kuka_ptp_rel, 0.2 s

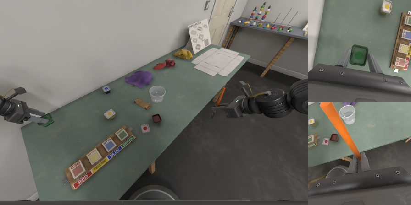R joints 64 72 -61 131 -57 -14 100, 490 -302 199, 51 43 -74, 64 -77 0, 10. L joints 113 83 -118 96 -63 15 -120, 461 552 162, 29 -30 -91, -71 -71 1, 50. Torso joints 768. Base. Head 0 48. Camera 129 0 642, 67 0 -74, 0 -100 0

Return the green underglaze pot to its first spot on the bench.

R: PTP_REL {A1 0.02, A2 -0.06, A3 -0.01, A4 -0.04, A5 -0.04, A6 -0.02, A7 0.01}
R: GRIP(0.2)
L: PTP_REL {A1 -5.31, A2 -1.24, A3 -1.61, A4 -0.89, A5 6.87, A6 -0.77, A7 0.14}
L: GRIP(40.3)
